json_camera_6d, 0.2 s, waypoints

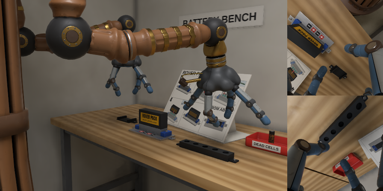R 257 74 884, 18 93 32, 71 -35 61, 45, tips 0 -32 179, 144 0 159, 0 33 178, -145 0 158. L -74 -18 1169, 0 99 15, -73 10 -68, 70, tips 0 44 179, 146 0 157, 0 -45 179, -141 0 162. Base. Camera 1119, 0 -99 -15
{"right": {"position": [0.257, 0.074, 0.884], "rotation": [-0.682, -0.115, 0.722, 0.709, -0.349, 0.613], "gripper": 0.045, "thumb": [0.000, -0.032, 0.179], "index": [0.144, 0.000, 0.159], "middle": [0.000, 0.033, 0.178], "ring": [-0.145, 0.000, 0.158]}, "left": {"position": [-0.074, -0.018, 1.169], "rotation": [0.684, 0.108, -0.722, -0.730, 0.100, -0.676], "gripper": 0.070, "thumb": [0.000, 0.044, 0.179], "index": [0.146, 0.000, 0.157], "middle": [0.000, -0.045, 0.179], "ring": [-0.141, 0.000, 0.162]}, "base": [0.000, 0.000, 0.000]}

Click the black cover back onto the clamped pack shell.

{"done": true}
